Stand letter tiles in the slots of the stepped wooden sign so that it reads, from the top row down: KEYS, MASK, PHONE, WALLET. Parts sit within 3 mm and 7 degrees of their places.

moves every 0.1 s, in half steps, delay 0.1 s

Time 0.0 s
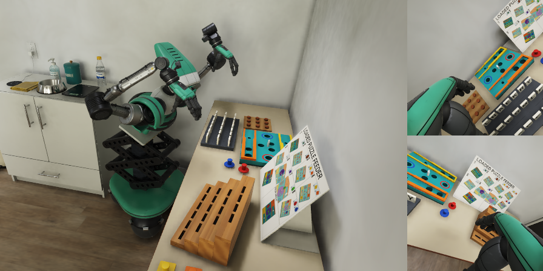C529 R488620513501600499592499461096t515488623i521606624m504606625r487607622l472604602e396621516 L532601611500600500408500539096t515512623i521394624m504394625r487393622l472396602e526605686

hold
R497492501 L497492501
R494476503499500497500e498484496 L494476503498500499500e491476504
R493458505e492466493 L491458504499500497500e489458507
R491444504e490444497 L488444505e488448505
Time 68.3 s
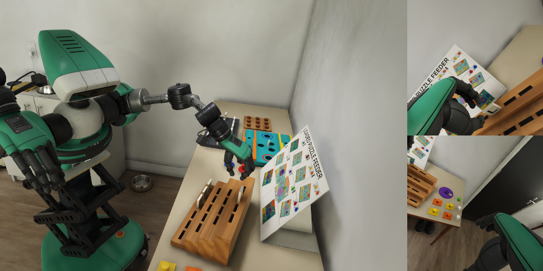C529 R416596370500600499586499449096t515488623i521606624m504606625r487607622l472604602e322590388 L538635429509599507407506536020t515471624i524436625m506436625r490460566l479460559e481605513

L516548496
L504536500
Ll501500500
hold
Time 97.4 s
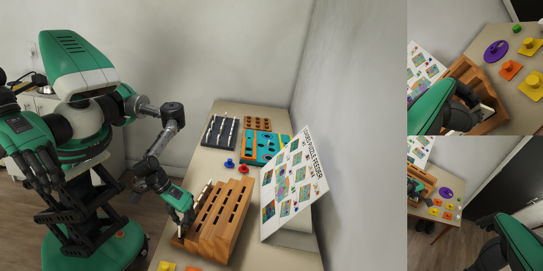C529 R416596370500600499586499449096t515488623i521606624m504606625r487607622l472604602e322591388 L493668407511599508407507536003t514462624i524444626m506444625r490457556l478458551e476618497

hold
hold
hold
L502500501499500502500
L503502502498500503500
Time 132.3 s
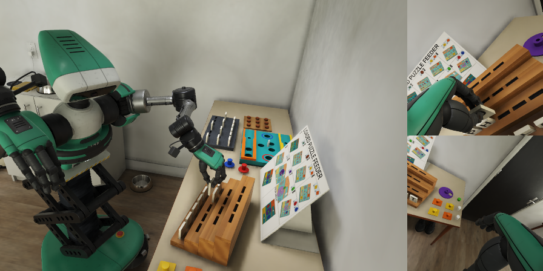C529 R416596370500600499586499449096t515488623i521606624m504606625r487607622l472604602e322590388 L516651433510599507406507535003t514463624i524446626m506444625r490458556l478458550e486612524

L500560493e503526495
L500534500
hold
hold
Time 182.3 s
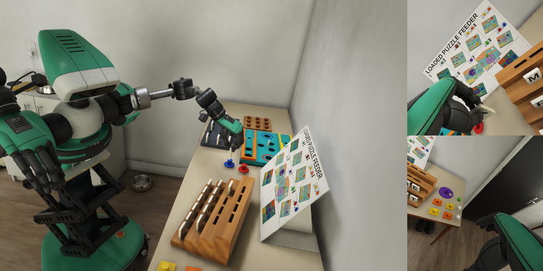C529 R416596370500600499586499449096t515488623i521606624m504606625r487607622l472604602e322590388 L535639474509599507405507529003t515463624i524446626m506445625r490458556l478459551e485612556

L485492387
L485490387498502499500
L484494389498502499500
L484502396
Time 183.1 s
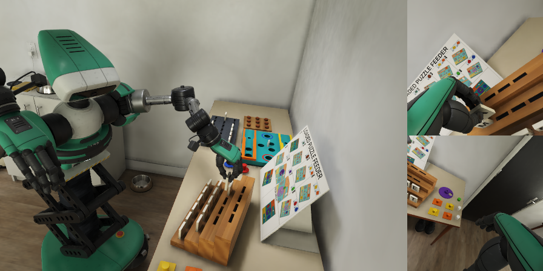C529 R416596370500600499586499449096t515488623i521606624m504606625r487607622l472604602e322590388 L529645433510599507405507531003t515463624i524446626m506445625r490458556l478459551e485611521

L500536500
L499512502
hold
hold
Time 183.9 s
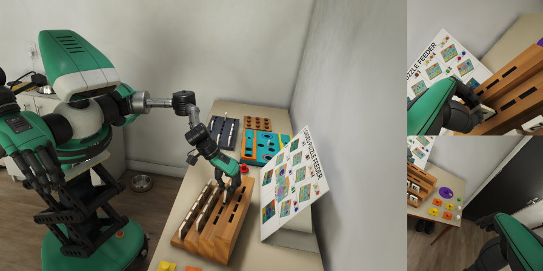C529 R416596370500600499586499449096t515488623i521606624m504606625r487607622l472604602e322590388 L529653433510599507406507534003t515463624i524446626m506445625r490458556l478459551e486614523

L500512500
L500514500t501486495i498509496r500499499
L499516502
L499514502
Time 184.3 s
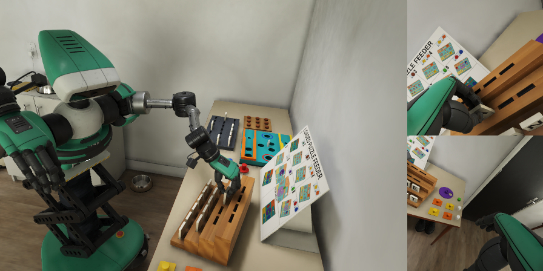C529 R416596370500600499586499449096t515488623i521606624m504606625r487607622l472604602e322590388 L530656433510599506406507534003t515464624i524446625m506445625r490457556l478458551e486616523

L500508500
hold
hold
hold
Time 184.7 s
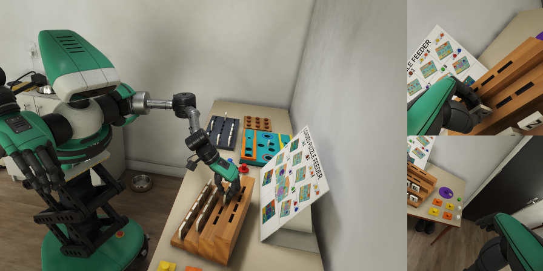C529 R416596370500600499586499449096t515488623i521606624m504606625r487607622l472604602e322590388 L529658433510599506406508534003t515464624i524446625m506445625r490457556l478458550e486616523

L499500502t501493498i499504499m500503499
L497500501t500501500i500501500m500501500
Li500499500m500499500
Lt500501500i500498500m500498500
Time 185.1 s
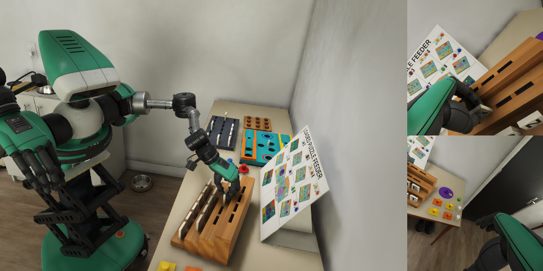C529 R416596370500600499586499449096t515488623i521606624m504606625r487607622l472604602e322590388 L529658433510599506406507534006t515466624i524445626m506444625r490457556l478458550e486616523

Lt500501500i500498500m500497500
Lt500502500i500498500m500497500
hold
L499486502t500500499
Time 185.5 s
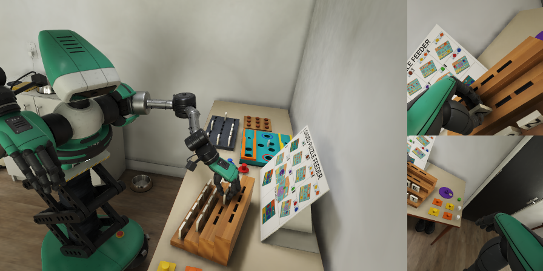C529 R416596370500600499586499449096t515488623i521606624m504606625r487607622l472604602e322590388 L529658433510599506406507534010t515467624i524443626m506441625r490457556l478458550e486616523

L499468502t500498500m499500500
L502452513t500503500i500493500m500495500r500501502l500501501
L503446532r500502506l501502505e501474526
L504458560m501496500r500501504l500501504e504476558
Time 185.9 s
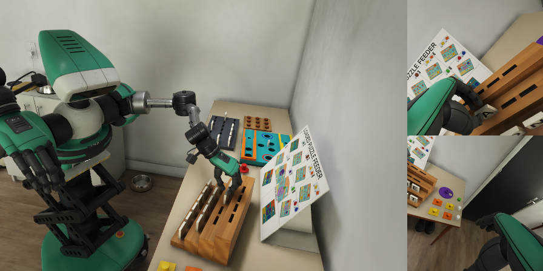C529 R416596370500600499586499449096t515488623i521606624m504606625r487607622l472604602e322590388 L529649436510599506406508534017t515469624i524438626m506437625r490458558l478460552e486613526

L506482589r500503504l501501506
L507498608500498500500r500501505
L508504613l501501504
L509504612r500499503l500500502
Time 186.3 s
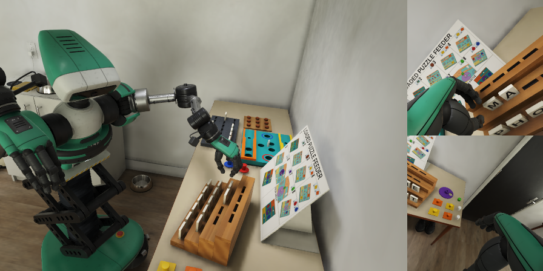C529 R416596371500600499586499449096t515488623i521606624m504606625r487607622l472604602e322590388 L531647457511599506406509533019t515470624i524436626m506436625r490460564l479461558e487613546

L508504611501498503500
L508504611r500500501e474508593
L508504611502498501500e465510596
L508504611502496501500e462510586
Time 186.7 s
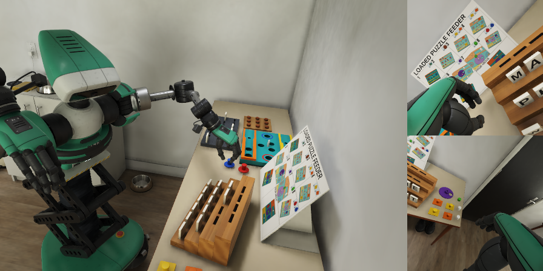C529 R416596370500600499586499449096t515488623i521606624m504606625r487607622l472604602e322590388 L533648481511599506406508532019t515470624i524436626m506436625r490460566l478461559e481616567

L508506611
L509504609
L509504609500496500500
L509504609
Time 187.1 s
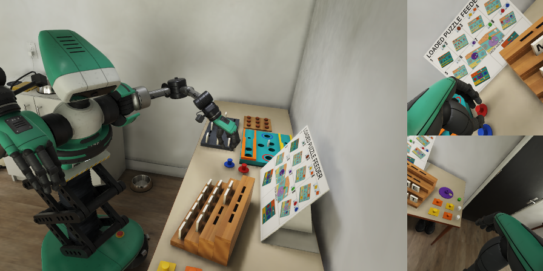C529 R416596370500600499586499449096t515488623i521606624m504606625r487607622l472604602e322590388 L534649504511599507405508530019t515470624i524436626m506436625r490460566l478461559e471619585

L508504611502496501500
L508504611502496501500
L509504609500496500500
L509504609500496500500
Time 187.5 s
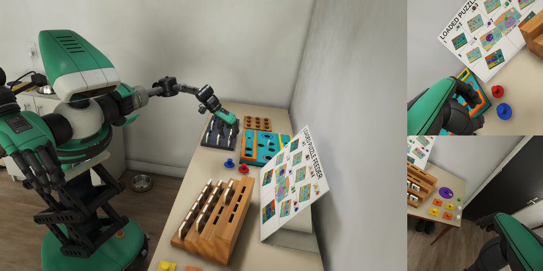C529 R416596370500600499586499449096t515488623i521606624m504606625r487607622l472604602e322590388 L536650528510599507404508527019t515470624i524436626m506436625r490460566l478461559e457623597

L508504611
L509504612502496501500e444518532
L510504610500496500500
L509506609500496500500
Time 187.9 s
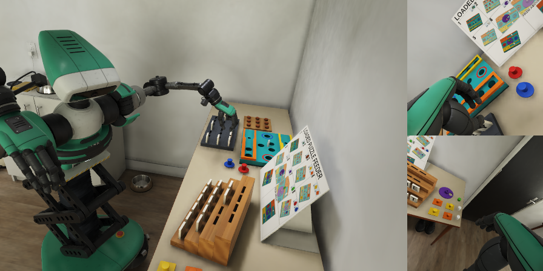C529 R416596370500600499586499449096t515488623i521606624m504606625r487607622l472604602e322591388 L538651551510599508403508525019t515470624i524436626m506436625r490460566l478461559e445626604

L509504609500496500500
L509504609500496500500e461514515
L508504611500496500500
L509506609500496500500
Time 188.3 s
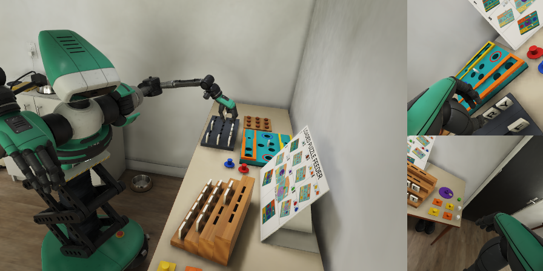C529 R416596371500600499586499449096t515488623i521606624m504606625r487607622l472604602e322590388 L539652575510599507403508522019t515470624i524436626m506436625r490460566l478461559e436628607

L508508611502496501500
L509506609
L509504609501498498500e495506501
L509504612501496498500e503506499
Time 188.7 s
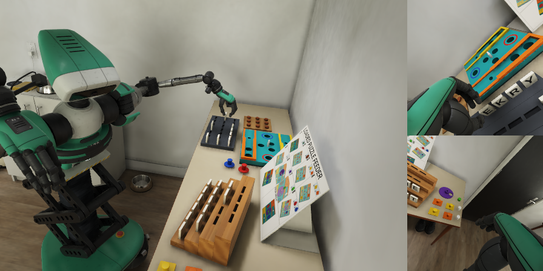C529 R416596370500600499586499449096t515488623i521606624m504606625r487607622l472604602e322590388 L541654598509599508402507521019t515470624i524436626m506436625r490460566l478461559e433629608

L509506612e511506497
L508506611502498501500
L508506611
L506514601
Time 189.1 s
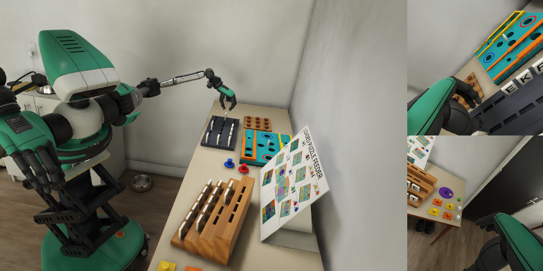C529 R416596370500600499586499449096t515488623i521606624m504606625r487607622l472604602e322590388 L543655622509599508402507519019t515470624i524436626m506436625r490460566l478461559e437629607

L507528587501498498500
L503542562
L503550532
L501540510
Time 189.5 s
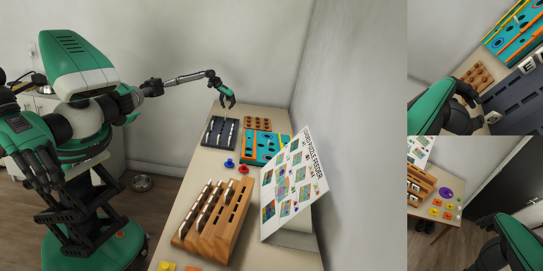C529 R416596371500600499586499449096t515488623i521606624m504606625r487607622l472604602e322590388 L544664635509599508402507519019t515470624i524436626m506436625r490460566l478461559e441629606

hold
L498504499
hold
hold
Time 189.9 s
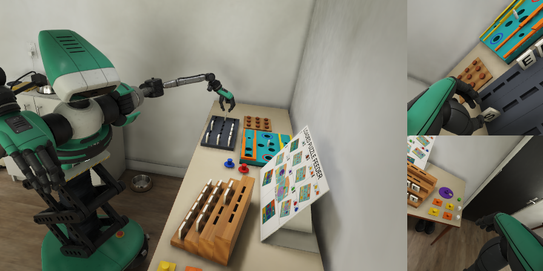C529 R416596370500600499586499449096t515488623i521606624m504606625r487607622l472604602e322590388 L544666635509599508402508519019t515470624i524436626m506436625r490460566l478461559e440629606

hold
L501512498502500501500
L501526498t500498500i500504500m500503500
L501534498t500496500i500506500m500505500
L500532500i500506500m500505500
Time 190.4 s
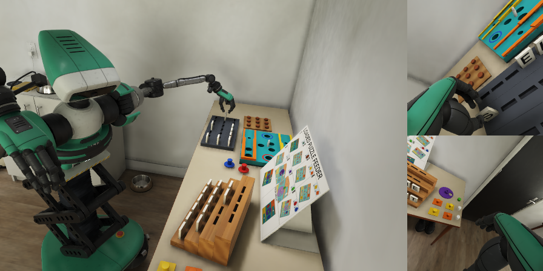C529 R416596370500600499586499449096t515488623i521606624m504606625r487607622l472604602e322590388 L544670635509599509402507519017t515469624i524438626m506438625r490460566l478461559e440629606

L498522499t500496500i500506500m500505500
L498510499t500497500i500506500m500505500
L500504500t500496500i500507499m500505500
Lt500501500i499504499m500505500
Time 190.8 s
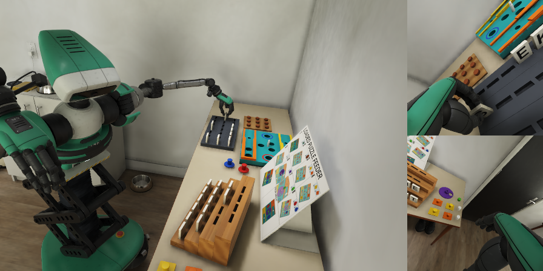C529 R416596371500600499586499449096t515488623i521606624m504606625r487607622l472604602e322590388 L544674635509599509402507519006t515465624i524445626m506444626r490460566l478461559e440630606

Lt501497499m500501499
Lt501490497i498504499m500502498r500499498l501500498
Lt502484495i499506498m500504497r500500497
Li498507497m499506497r500500497l501500497
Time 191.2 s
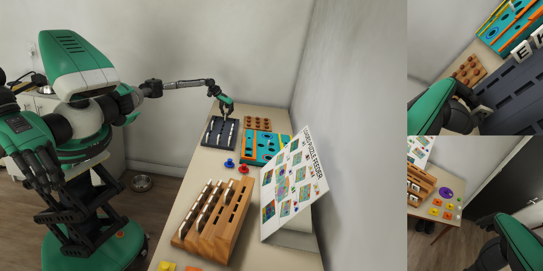C529 R416596370500600499586499449096t515488623i521606624m504606625r487607622l472604602e322590388 L544674635509599509402507519004t515465624i524446626m506445625r490460565l479461558e440630606

Li498508497m499507497r500500497
Lt502486495r500500497l501500498
L500496500r500500497l500500498
L500476500r500500497l500500498
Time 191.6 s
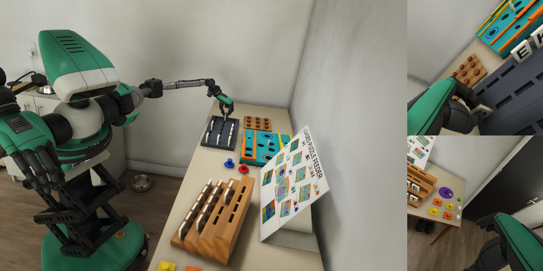C529 R416596370500600499586499449096t515488623i521606624m504606625r487607622l472604602e322590388 L544674635509599509402507519003t515464624i524446626m506445625r490460561l479461556e440630606

L498452499
L498426487r500499497l500499498e506496501
L498414471e503496499
L496430440e490498506
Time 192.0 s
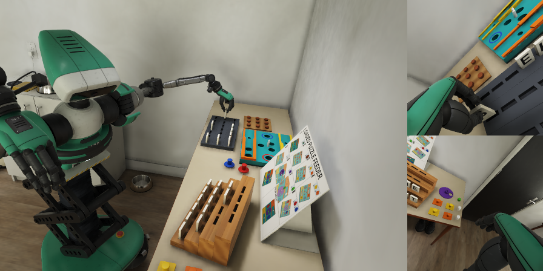C529 R416596371500600499586499449096t515488623i521606624m504606625r487607622l472604602e322590388 L544662633509599509402507519003t515464624i524446626m506445625r490459558l479460553e440629606

L491456412r500499499l500499499e476502509
L489474395499502502500
L490480390
L490484386497502501500t501486496r499499499l500499499
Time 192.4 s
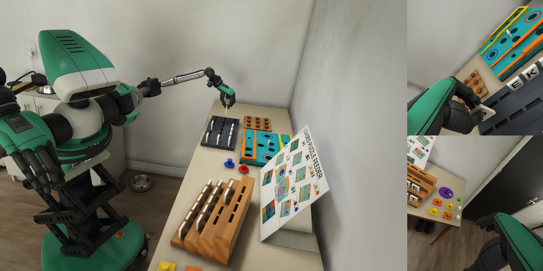C529 R416596371500600499586499449096t515488623i521606624m504606625r487607622l472604602e322590388 L542653615509599509402507519003t515464624i524446626m506445625r490458557l478459552e435629608

L490484386
L490484386499504502500e503500499
L489484387e511500497
L490484386498504499500e516498496
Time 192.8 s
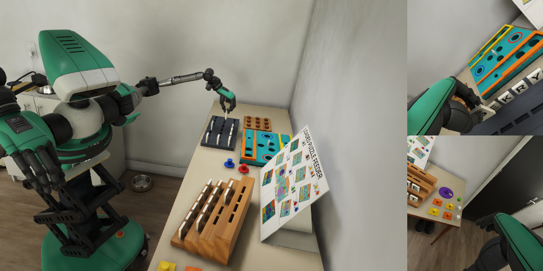C529 R416596370500600499586499449096t515488623i521606624m504606625r487607622l472604602e322590388 L540650590509599509402507521003t514464624i524446626m506445625r490458556l478458551e435629608

L490486386e519494495
L487486386499504502500e531492490
L489486387499504502500
L489486387
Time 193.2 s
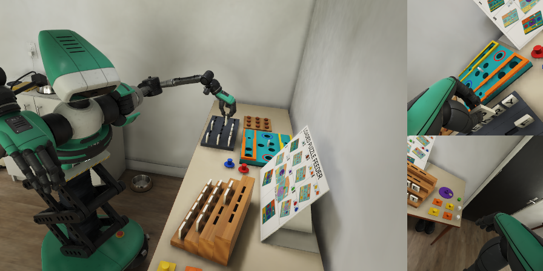C529 R416596370500600499586499449096t515488623i521606624m504606625r487607622l472604602e322590388 L538647566509599508403507523003t514464624i524446626m506445625r490458556l478458551e441627606

L489486387500504500500
L489486387500504500500
L490486386497504501500
L490488386497504501500
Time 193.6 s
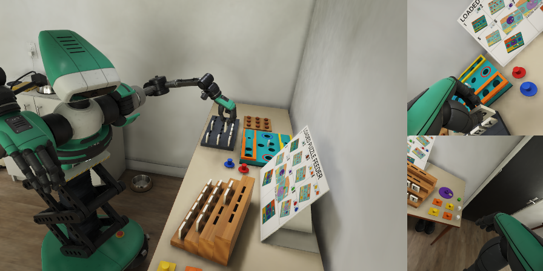C529 R416596371500600499586499449096t515488623i521606624m504606625r487607622l472604602e322590388 L536644542509599508403507525003t514464624i524446626m506445625r490458556l478458551e452624600

L489490387500504500500
L489488387500504500500
L487488386500504500500e565480443
L489490387500504500500e562476437
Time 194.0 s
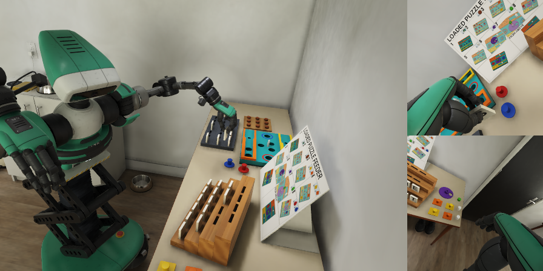C529 R416596370500600499586499449096t515488623i521606624m504606625r487607622l472604602e322590388 L533642518509599507404507527003t514464624i524446626m506445625r490458556l478458551e466620590

L489488387498504499500e559474430
L489490387
L489490387500502500500
L490490386500504500500
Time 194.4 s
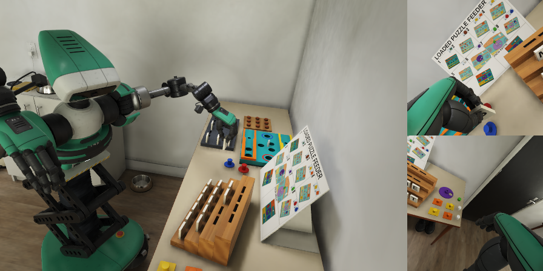C529 R416596370500600499586499449096t515488623i521606624m504606625r487607622l472604602e322590388 L531640493509599507405507529003t514464624i524446626m506445625r490458556l478458551e478615573

L489492387
L489492387499504497500e532480405
L489492387e524478403
L489492387498502499500e517480399
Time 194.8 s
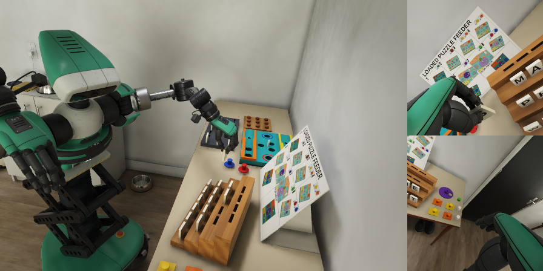C529 R416596370500600499586499449096t515488623i521606624m504606625r487607622l472604602e322590388 L529638469510599507406507532003t514464624i524446626m506445625r490458556l478458551e485611552

L489492387498502499500e510484395
L490492386e502486393
L490494386e493488392
L489496387498502499500e486494392
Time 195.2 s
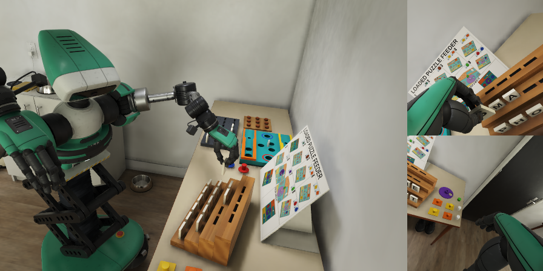C529 R416596370500600499586500449096t515488623i521606624m504606625r487607622l472604602e322590388 L527637445509599507406507533003t514464624i524446626m506445625r490458556l478458551e486608529

L489500395e479494397
L491528416
L495554441
L499566469
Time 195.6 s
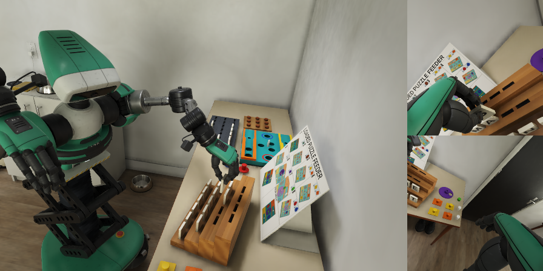C529 R416596370500600499586499449096t515488623i521606624m504606625r487607622l472604602e322590388 L524640424509599506406506533003t514464624i524446626m506445625r490458556l478458551e482610512

L501560491
L500536500
hold
L502500501
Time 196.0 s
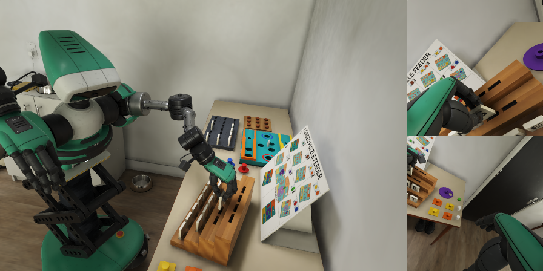C529 R416596370500600499586499449096t515488623i521606624m504606625r487607622l472604602e322590388 L525651422510599506406507533003t514464624i524446626m506445625r490458556l478458551e483614511

hold
hold
hold
L500508500501498498500
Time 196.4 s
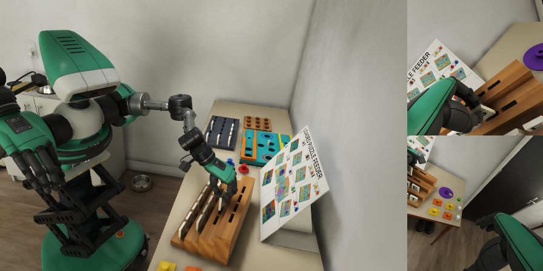C529 R416596370500600499586499449096t515488623i521606624m504606625r487607622l472604602e322590388 L525651422510599506406507533003t514464624i524446626m506445625r490458556l478458551e483614511

L500516500503496499500
L500518500502496501500
L500514500
L500514500
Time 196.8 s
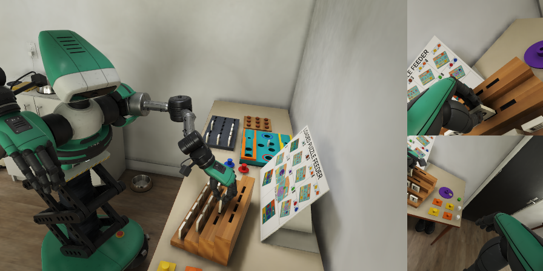C529 R416596370500600499586499449096t515488623i521606624m504606625r487607622l472604602e322590388 L525654422510599507405507531003t514464624i524446626m506445625r490458556l478458551e482615510

L500514500
L500514500
L500516500
L500510500e499498502
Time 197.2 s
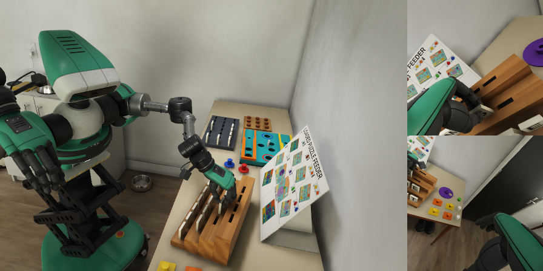C529 R416596370500600499586499449096t515488623i521606624m504606625r487607622l472604602e322590388 L525657421509599507405507531003t514464624i524446626m506445625r490458556l478458551e483617510

hold
hold
hold
L500500500t501489496i499505498m500505498r500499500
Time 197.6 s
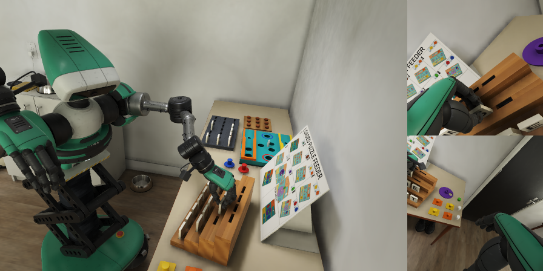C529 R416596370500600499586499449096t515488623i521606624m504606625r487607622l472604602e322590388 L525658421510599507405507531003t514464624i524446626m506445625r490458556l478458551e482616510

L499500502t500496499i500502499m500502499r500499500
Lt500501500i500499500m500499500r500501500
Lt500501500i500499500m500499500r500501500
Lt500502500i499498500m500498500
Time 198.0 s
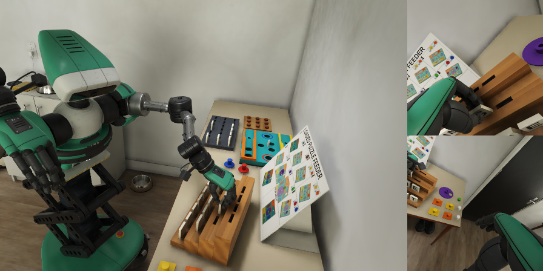C529 R416596370500600499586499449096t515488623i521606624m504606625r487607622l472604602e322590388 L525658422510599507405507531006t514466624i524445626m506444626r490458556l478458551e483616510

Lt500502500i500498500m500498500
Lt500503500i500497500m500497500
L499488502t500502500i500495500m500497500r500501502l500501502
L499468502t501500500m500497500r500500503l500501503
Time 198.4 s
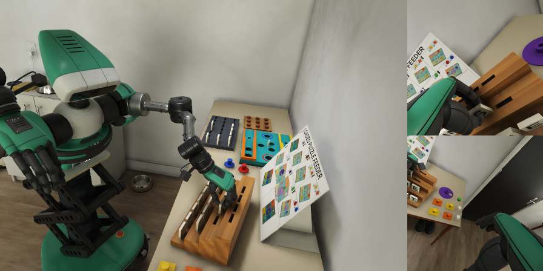C529 R416596370500600499586499449096t515488623i521606624m504606625r487607622l472604602e322590388 L525657422510599507405507531012t514468624i524441626m506441625r490459556l478458551e483616511

L498452511t501502500i500494500m500495500r500500504l501501504
L499448530r500500502l500500503
L499460557r500501505l501501504
L498480587r500501505l501502503e522490586
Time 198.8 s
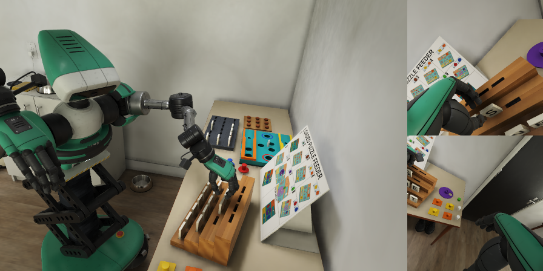C529 R416596370500600499586499449096t515488623i521606624m504606625r487607622l472604602e322590388 L525648428510599507405507531019t515470624i524436626m506436625r490459561l478459556e484612517

L499498606r500501505l501501503e520496604
L499504613r500500502
L498504612501498503500r500500501l500500501
L498506612501496503500
